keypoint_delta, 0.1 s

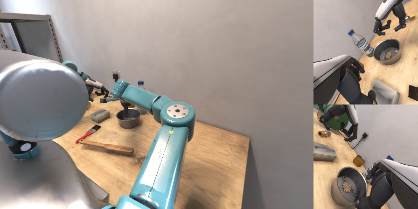R -153 378 689, 0 97 23, -1 -23 97, 20, tips 17 22 107, 17 71 108, 7 44 74. L -337 363 776, 0 100 0, -84 0 -54, 36, tips 15 -12 112, 15 -82 113, 6 -44 74. Camera 501, 0 45 89, 100 0 0

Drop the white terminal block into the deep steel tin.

R505497472500502494499501503t500500500i500500500m500500500 L500500500504500503496500498t500500499i500500499m500500499
